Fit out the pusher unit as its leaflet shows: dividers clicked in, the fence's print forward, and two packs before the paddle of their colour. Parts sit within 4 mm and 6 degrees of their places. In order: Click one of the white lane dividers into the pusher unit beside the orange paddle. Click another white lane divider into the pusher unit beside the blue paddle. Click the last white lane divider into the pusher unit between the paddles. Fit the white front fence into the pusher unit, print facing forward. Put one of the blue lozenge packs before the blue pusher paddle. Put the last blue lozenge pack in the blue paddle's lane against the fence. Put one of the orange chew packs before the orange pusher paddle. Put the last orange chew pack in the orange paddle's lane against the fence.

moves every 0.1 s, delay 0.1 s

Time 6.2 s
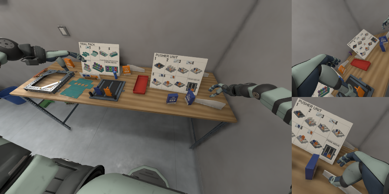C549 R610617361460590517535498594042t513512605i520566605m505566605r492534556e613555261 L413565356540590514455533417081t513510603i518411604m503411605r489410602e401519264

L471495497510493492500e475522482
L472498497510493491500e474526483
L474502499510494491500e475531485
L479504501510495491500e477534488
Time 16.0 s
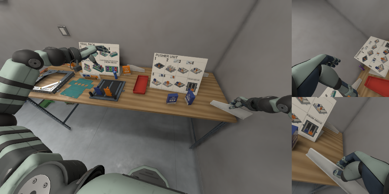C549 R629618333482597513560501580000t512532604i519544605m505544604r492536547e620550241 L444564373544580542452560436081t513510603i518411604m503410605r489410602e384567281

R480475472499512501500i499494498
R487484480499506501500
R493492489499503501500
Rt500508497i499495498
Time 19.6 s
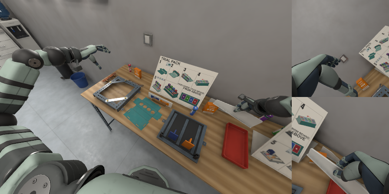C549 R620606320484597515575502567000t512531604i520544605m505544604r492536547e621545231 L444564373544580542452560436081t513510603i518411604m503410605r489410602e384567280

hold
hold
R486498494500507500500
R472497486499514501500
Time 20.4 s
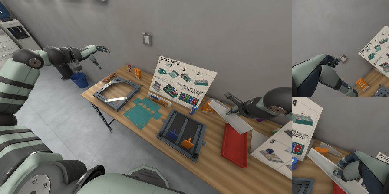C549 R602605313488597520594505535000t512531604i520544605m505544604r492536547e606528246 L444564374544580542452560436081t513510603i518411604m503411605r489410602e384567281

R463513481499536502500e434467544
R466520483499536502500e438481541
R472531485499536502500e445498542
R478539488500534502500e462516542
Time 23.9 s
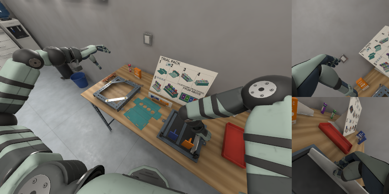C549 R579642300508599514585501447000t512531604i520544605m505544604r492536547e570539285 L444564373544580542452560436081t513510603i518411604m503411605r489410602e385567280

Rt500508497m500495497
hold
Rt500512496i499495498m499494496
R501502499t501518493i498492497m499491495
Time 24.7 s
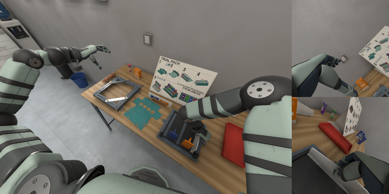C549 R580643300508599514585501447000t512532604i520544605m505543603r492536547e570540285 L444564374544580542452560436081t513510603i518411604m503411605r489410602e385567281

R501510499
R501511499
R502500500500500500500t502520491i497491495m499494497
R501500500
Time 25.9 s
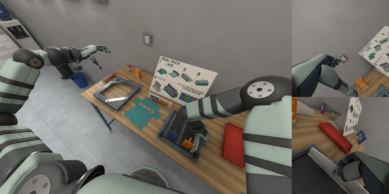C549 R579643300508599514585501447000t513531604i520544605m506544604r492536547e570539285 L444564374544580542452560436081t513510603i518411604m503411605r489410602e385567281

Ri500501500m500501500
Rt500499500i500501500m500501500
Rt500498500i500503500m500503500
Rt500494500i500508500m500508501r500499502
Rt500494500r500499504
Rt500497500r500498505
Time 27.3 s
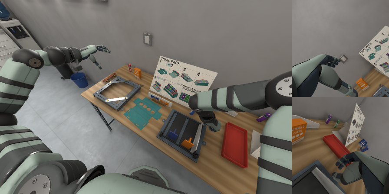C549 R592630311505599515591501458019t512524604i520555605m506555605r492534555e574531278 L444564374544580542452560436081t513510603i518411604m503411605r489410602e385567281

R545488536501464499500t500497500i500502500
R542490534501463500500m500501500
R541492533502463500500t500497500i500502500m500502500
R542493534502463500500i500502500
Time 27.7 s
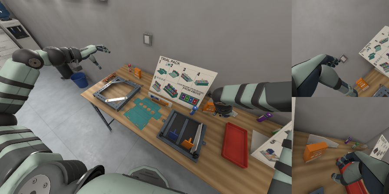C549 R611625327497599515600501509023t512521604i520557605m505557605r492534555e584528271 L444564373544580542452560436081t513510603i518411604m503411605r489410602e384567280

R544494536502463500500i500502500m500502500
R546496538502464500500t501498500i500502500m500502500
R548498540502467500500
R543504536501475500500
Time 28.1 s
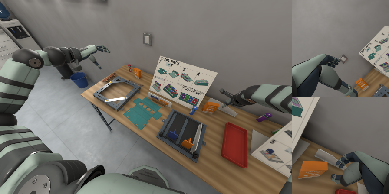C549 R629623343489599513581501559028t512519604i520560605m505559605r492534555e597534266 L444564374544580542452560436081t513510603i518411604m503411605r489410602e384567281

R535510529501484500500
R521514518501492500500
R508514507
R501508501
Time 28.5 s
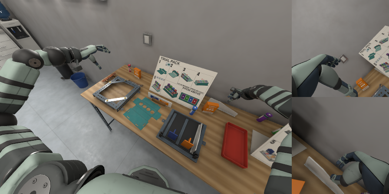C549 R644626355486599510562501578030t513518604i520560605m505560605r492534555e602552272 L444564373543580542452560436081t513510603i518411604m503410605r489410602e384567280

R500503499
hold
hold
hold
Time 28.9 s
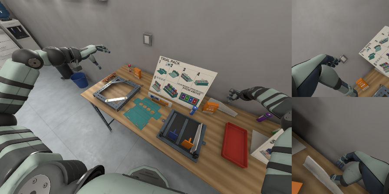C549 R645629356486598511562500578030t513518604i520560605m505560605r492534555e602555273 L444564373544580542452560436081t513510603i518411604m503410605r489410602e384567280

hold
R499499498
hold
R499499498
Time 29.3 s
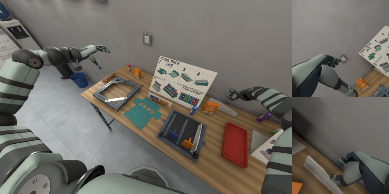C549 R645629356486598511562500578030t513518604i520560605m505560605r492534555e602555273 L444564373544580542452560436081t513510603i518411604m503411605r489410602e384567280

hold
hold
R500509498
R500519497500501500500t500501500i500499500m500499500
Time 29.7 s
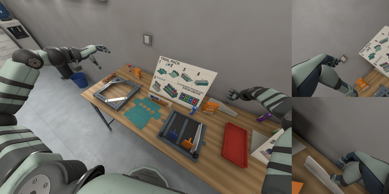C549 R645630356486598511562500578030t513518604i520560605m505560605r492534555e602556273 L444564373544580542452560436081t513510603i518411604m503411605r489410602e384567280

R501525496t500502500
R500526497501501500500t500506500i499497500m500498500r500500499
R500525498t500502500i500498500r500500501
R500522498t500503500i500496500m500496500
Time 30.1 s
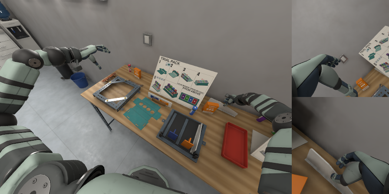C549 R645640355486598511563500577025t513522604i520558605m505559605r492534555e602561274 L444564373544580542452560436081t513510603i518411604m503411605r489410602e384567280

R500516498t500503500i500496500m500496500r500500501
R499510499i500496500m500496500
R499505499t500503500i500496500m500496500
Rt499503500i500496500m500496500
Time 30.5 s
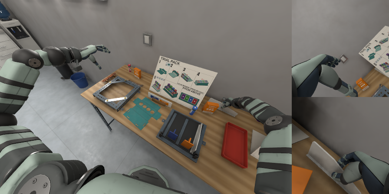C549 R645647355487598511563500577017t513524604i520554605m505555605r492534556e602567275 L444564373544580542452560436081t513510603i518411604m503411605r489410602e384567280

Ri500496500m500496500
Rt500503500i500495500m500496500
Rt500503500i500495500m500496500
Rt500503500i500495500m500496500
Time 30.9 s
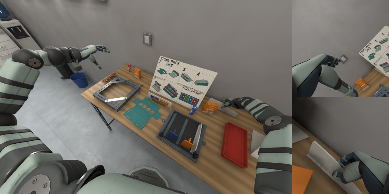C549 R645647355487598511563500577009t513528604i520549605m505550605r492534556e602567275 L444564373544580542452560436081t513510603i518411604m503411605r489410602e384567280

Rt500503500i500495500m500496500
Rt500503500i500495500m500496500
Rt500504500m500496500
Rt500502500i499498499m501500500
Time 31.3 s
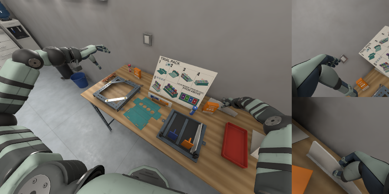C549 R645647355487598511563500577002t513530605i521544606m505545605r492534556e602567275 L444564373544580542452560436081t513510603i518411604m503411605r489410602e384567280

Rt501507498i498497498m500499499r500500498
Rt501511495i498495497m500497497
R500497498t501512495i498494497m499496497r500500497
R499484498t501512496i499493498m499495498
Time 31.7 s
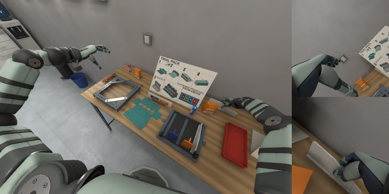C549 R645647355487598511563500577000t513532604i520544605m505545604r492534554e602567275 L444564373544580542452560436081t513510603i518411604m503410605r489410602e384567280

R499467498500499500500t502511497r500500498
R498451498500496500500r500500498
R497441497499492500500i498493497r500500498
R494436497499488500500
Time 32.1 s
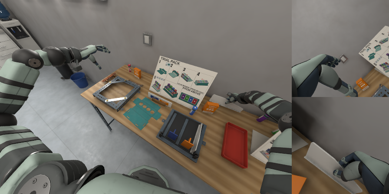C549 R644631355486598511560500580000t512532604i520543606m504544605r492534552e603558273 L444564373544580542452560436081t513510603i518411604m503411605r489410602e384567280

R490438496499485500500r500500498
R484440495498482500500
R477443493498480500500
R467450490498479500500t501512496r500501498
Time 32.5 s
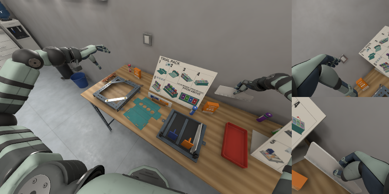C549 R639605354484599505540502592000t512532604i520543605m504544605r492534550e602543268 L444564373544580542452560436081t513510603i518411604m503410605r489410602e384567280

R457459487498477500500
R448473484498476500500
R442487483498476500500
R441500484498475500500r500501499
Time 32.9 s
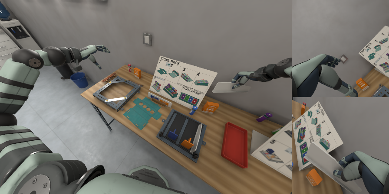C549 R616590347485599496501504600000t512532604i520543605m504544605r492535548e596526259 L444564373544580542452560436081t513510603i518411604m503410605r489410602e384567280

R442509484499475500500
R443517484499475500500e493493499
R444521484498475500500e493497504
R445525484498475499500
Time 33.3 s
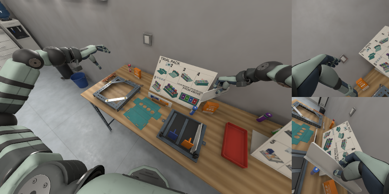C549 R591596341489599489464507593000t512532604i520543605m504544605r492536547e592522258 L444564374544580542452560436081t513510603i518411604m503410605r489410602e384567280

R446528484499477499500
R447530485499478500500
R449532485499479500500
R452535485499480499500
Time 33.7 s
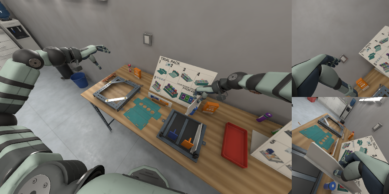C549 R570608335494599485438509578000t512532604i520543605m504544605r492536547e588522262 L444564374544580542452560436081t513510603i518411604m503410605r489410602e384567280

R453537486500482499500
R457539487500485500500
R462541488500487500500
R474537491500492500500
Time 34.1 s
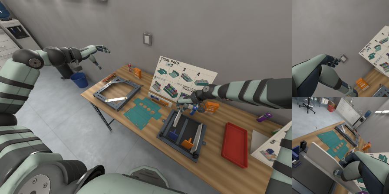C549 R549627330501599483419510558000t512532604i520543605m504544605r492536547e578528275 L444564373544580542452560436081t513510603i518411604m503411605r489410602e384567280

R486530494500497500500
R495520496
R499512498
R500505499
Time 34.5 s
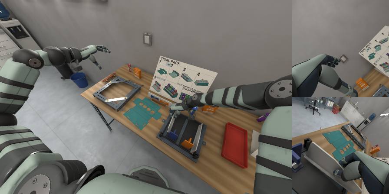C549 R545636328501599483417511555000t512532604i520543605m504544605r492536547e576533279 L444564373544580542452560436081t513510603i518411604m503410605r489410602e384567280

R500501499
hold
R501500498
hold
hold
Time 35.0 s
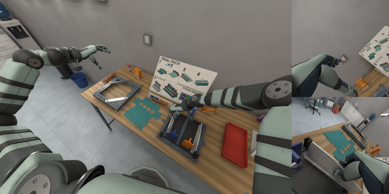C549 R545638328501599483417511555000t512532604i520543605m504544605r492536547e576534280 L444564373544580542452560436081t513510603i518411604m503411605r489410602e384567280

R501499499
hold
R501499499
R502499499
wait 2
R501499499
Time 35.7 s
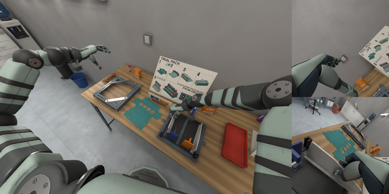C549 R545638328501599483417511555000t512532604i520543605m504544605r492536547e576534280 L444564373544580542452560436081t513510603i518411604m503411605r489410602e384567280

hold
R499501497501503501500
R497504493502508502500
R495506491502509501500
R494507491500505498500
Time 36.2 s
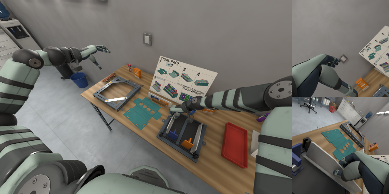C549 R544639327499599485422508562000t512532604i520543605m504544605r492536547e577534279 L444564373544580542452560436081t513510603i518411604m503410605r489410602e384567280

R495507494
R497507497499500499500
R498506499
R497503500
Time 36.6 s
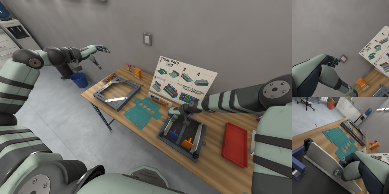C549 R542642325500599484423511563000t512532604i520543605m504544605r492536547e575535281 L444564373544580542452560436081t513510603i518411604m503411605r489410602e384567280

R497501497502500502500
R500501493504500506500
R504502492505499510500
R506503495503499511500
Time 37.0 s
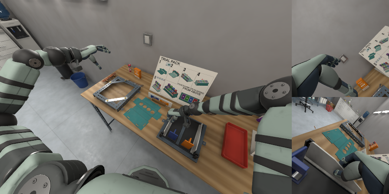C549 R541643324495599487423504564000t512532604i520543605m504545605r492536547e577536281 L444564373544580542452560436081t513510603i518411604m503411605r489410602e385567280

R506503497501500508500
hold
hold
hold
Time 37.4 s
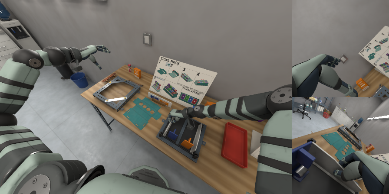C549 R542644324485598489423495563000t512532604i520543605m504544605r492536547e584540280 L444564373544580542452560436081t513510603i518411604m503410605r489410602e384567280

hold
R501502498t503517492i497491496m500492495
R501504498t503520491i497489495m500491495
R501505498
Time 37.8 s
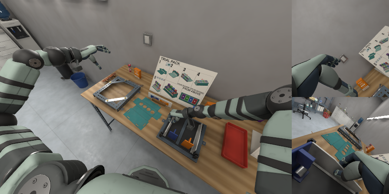C549 R542644324486598490423495563000t512532604i519543605m505544604r492536547e584540280 L444564373544580542452560436081t513510603i518411604m503410605r489410602e384567280

R501507499
R501508498
R501510498
R501511498
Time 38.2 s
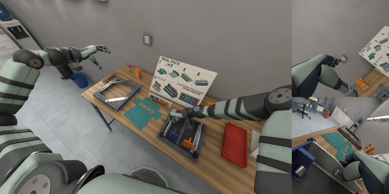C549 R542645324485598490423495563000t512532604i520542605m505544604r492536547e584541281 L444564374544580542452560436081t513510603i518411604m503411605r489410602e384567281

R501500500500500500500
R501500499
hold
hold
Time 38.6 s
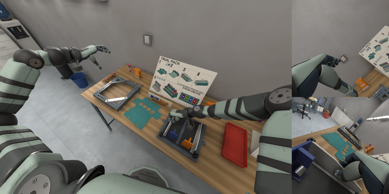C549 R542644324485598490423495563000t512532604i520542605m505544604r492536547e584541280 L444565374544580542452560436081t513510603i518411604m503411605r489410602e384567281

hold
hold
R500501498499500499500t503519492i497491496
Rt501509497i499495498m500496498
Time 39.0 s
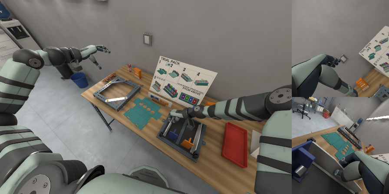C549 R542644324485598490423495563000t512532604i520542605m505544604r492536547e584541280 L444564374544580542452560436081t513510603i518411604m503411605r489410602e384567281

R500500498t500499500i501500500m500499500
Ri500501500m500501500
R501500497
Rt501500500i500501500m500501500
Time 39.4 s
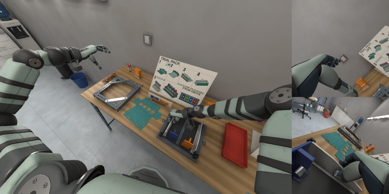C549 R542644324486598489423496563002t512530604i521543605m505545605r492536547e584540280 L444564373544580542452560436081t513510603i518411604m503410605r489410602e384567280

Rt500499500i500502500m500502500
Rt501495500i500506500m500506500r500500501
Rt501493500i500512500m500509500r500499504
Rt501495500i499509500m500507500r500498505
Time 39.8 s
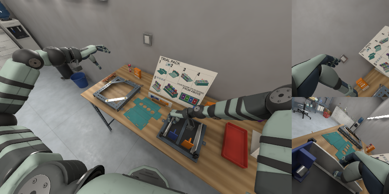C549 R542644323486598489423496563012t512526604i521549605m505551605r492536548e584540280 L444564373544580542452560436081t513510603i518411604m503411605r489410602e384567280

Rt500499500r500498506
R500497500i500501500
R500488499r500500503
R501477499t500499500i500501500m500501500
